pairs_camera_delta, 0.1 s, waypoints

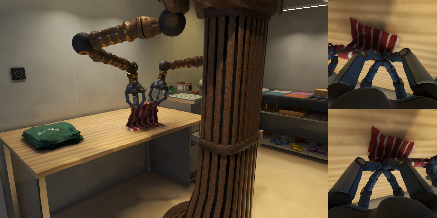R -59 -48 1763, -21 97 13, -98 -21 -6, 8, tips 0 -14 173, 12 0 172, 0 14 173, -11 -1 171. L -191 -19 1633, 7 90 43, 2 43 -90, 10, tips 0 16 174, 13 1 172, 1 -14 173, -13 1 173. Base. Camera 1319, 0 -98 -22

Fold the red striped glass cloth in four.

R: position x=-9 y=-23 z=+1 rotation rx=+0.1 ry=-0.1 rz=+0.2 grip=-8 thumb thumb_x=+0 thumb_y=+20 thumb_z=-14 index index_x=-28 index_y=+0 index_z=-23 middle middle_x=-1 middle_y=-31 middle_z=-23 ring ring_x=+27 ring_y=+1 ring_z=-20 | L: position x=-8 y=-23 z=+0 rotation rx=+0.2 ry=-0.1 rz=+0.2 grip=-10 thumb thumb_x=+0 thumb_y=-21 thumb_z=-14 index index_x=-29 index_y=-2 index_z=-22 middle middle_x=+0 middle_y=+29 middle_z=-22 ring ring_x=+29 ring_y=-1 ring_z=-23 | base forward=+0 left=+0 turn_left=+0.0
